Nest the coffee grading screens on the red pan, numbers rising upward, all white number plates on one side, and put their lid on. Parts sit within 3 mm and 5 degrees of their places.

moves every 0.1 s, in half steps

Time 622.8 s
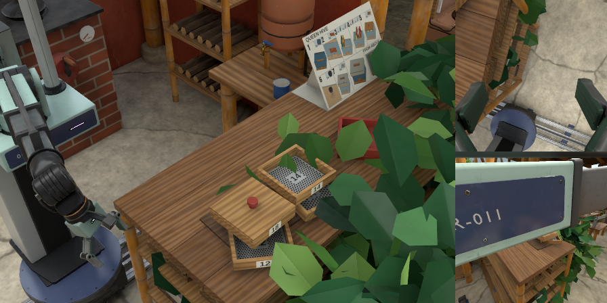C541 R421754453537593499456517412096e388706475

hold
R499498502501500498500
R499496504502502494500
R498492511505506484500
R496490517508508477500
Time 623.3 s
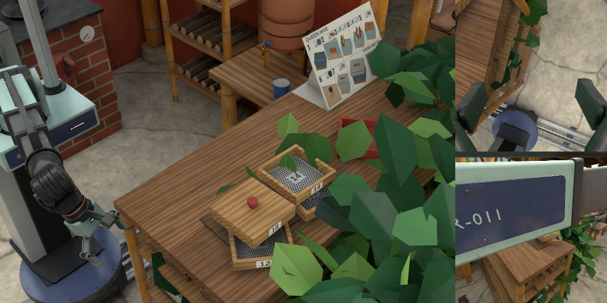C541 R421754454540591500456519412096e386706476

R495486523513512470500
R495484526514514464500
R494480527515516462500
R493480529515518459500
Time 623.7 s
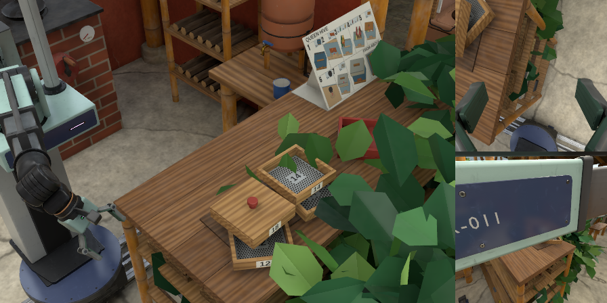C541 R420751458557582502454534418096e377709479

R493480529515520459500
R493480529514522461500
R493480529514522461500
R493478529515524462500
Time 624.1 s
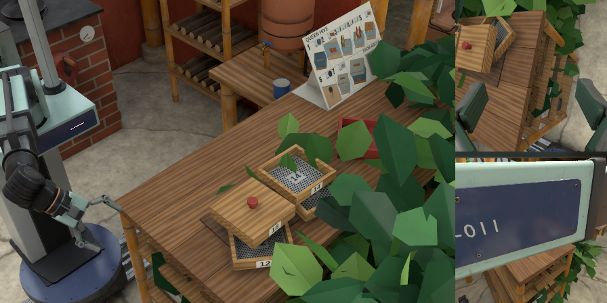C541 R419748463574568500454550426096e368713485

R492480526515524462500
R492480526514526464500
R492480526513526466500
R492480526512526467500
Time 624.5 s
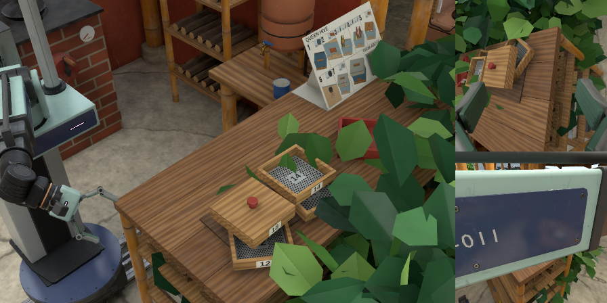C541 R418745467586551494457565437096e361719494

R493484522512522472500
R495490516507516478500
R497494508504510486500
R498496503503506492500
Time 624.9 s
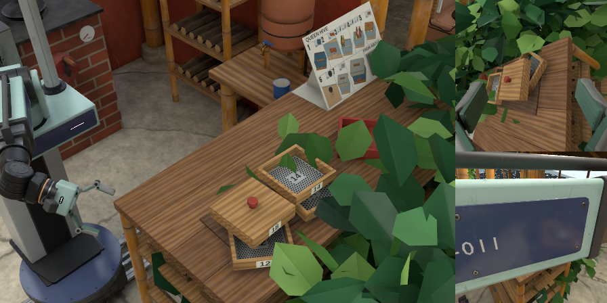C541 R417743470591540487460573445096e357723501

hold
hold
hold
hold
B500504500
